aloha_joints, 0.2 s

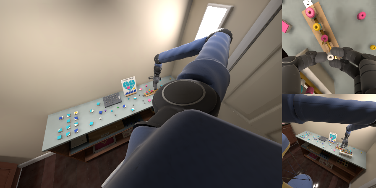R joints 71 98 -104 96 -57 -1 150, 378 -857 78, -1 0 -100, 46 -89 0, 4, tips 0 -15 159, 15 12 160, -15 11 160. Torso joints 914. Base. Head -58 48. Camera 93 -79 878, 35 -57 -75, -85 -52 0
[1.243, 1.713, -1.821, 1.667, -0.999, -0.014, 2.612, 0.02, 0.000, -0.015, 0.159, 0.015, 0.012, 0.160, -0.015, 0.011, 0.160, 0.914, 0.000, 0.000, 0.000, -1.021, 0.837]

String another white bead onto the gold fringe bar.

[1.217, 1.689, -1.848, 1.648, -0.943, -0.012, 2.617, 0.01, 0.000, -0.013, 0.158, 0.015, 0.011, 0.159, -0.015, 0.010, 0.160, 0.914, 0.000, 0.000, 0.000, -1.020, 0.837]
